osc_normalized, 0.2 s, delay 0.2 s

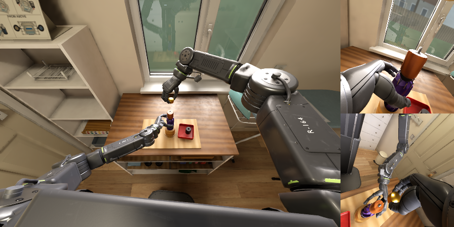R 537 37 350, 0 0 -100, -57 82 0, 22, tips 13 21 104, 20 55 105, 5 56 105, -8 36 47, -18 35 42. L 536 47 162, 40 -76 -51, -88 -47 1, 64, tips 13 -1 105, 20 -78 105, 5 -77 105, -9 -34 55, -18 -33 50. Base. Head 5 52. Camera 130 8 762, 61 5 -79, 8 -100 0

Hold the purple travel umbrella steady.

[-0.002, -0.001, 0.002, -0.001, 0.006, 0.001, 0.83, 0.000, 0.000, 0.000, 0.000, 0.000, 0.000, 0.000, 0.000, 0.000, 0.000, 0.000, 0.000, 0.000, 0.000, 0.000, 0.000, 0.000, 0.000, 0.000, 0.000, 0.000, -0.60, 0.000, 0.000, 0.000, 0.000, 0.000, 0.000, 0.000, 0.000, 0.000, 0.000, 0.000, 0.000, 0.000, 0.000, 0.000, 0.000, 0.000, 0.000, 0.000, 0.000]
